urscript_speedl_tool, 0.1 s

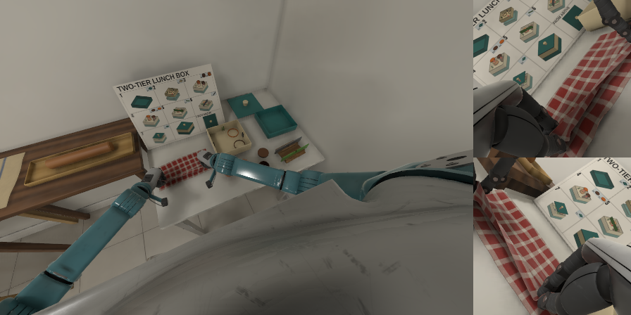R -143 648 342, -14 98 13, -70 -19 68, 0, tips 14 41 124, 21 50 125, 4 49 125. L -319 647 262, -2 98 19, 9 19 -98, 0, tips 13 -41 125, 20 -49 125, 3 -49 125. Base. Head -23 59. Camera 1428, 0 86 51, 100 0 0

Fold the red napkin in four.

speedl(in_tool([0.000, 0.000, 0.000, 0.00, 0.00, 0.00]), a=5) # right
rq_move(215) # right
set_thumb([-0.003, -0.056, 0.007]) # right
set_index([-0.002, 0.059, 0.001]) # right
set_middle([0.009, 0.039, 0.004]) # right
speedl(in_tool([0.000, 0.000, 0.000, 0.00, 0.00, 0.00]), a=5) # left
rq_move(218) # left
set_thumb([-0.004, 0.058, -0.002]) # left
set_index([0.002, -0.047, -0.009]) # left
set_middle([-0.006, -0.042, -0.001]) # left
set_base([0.000, 0.000, 0.00])
set_head([0.00, 0.00])
